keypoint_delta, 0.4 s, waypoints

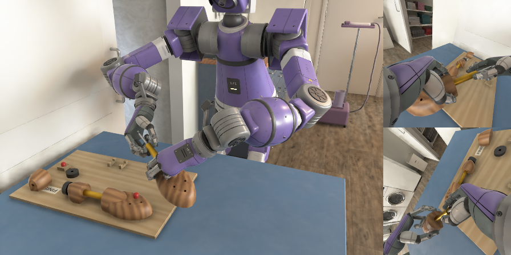R -120 395 751, 55 35 -76, -75 60 -27, 15, tips 15 31 124, 23 62 125, 6 61 125, -10 41 65. L -73 421 686, -29 74 60, 86 -8 51, 55, tips 14 -11 124, 24 -80 125, 5 -82 126, -10 -43 55. Base. Camera 559, 0 41 91, 100 1 0

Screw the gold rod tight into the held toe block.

R500500500497502500504497502t500498500i500492500m501498500r500500500 L500499500488501493513498508t507444477i496532492m500528491r500500500
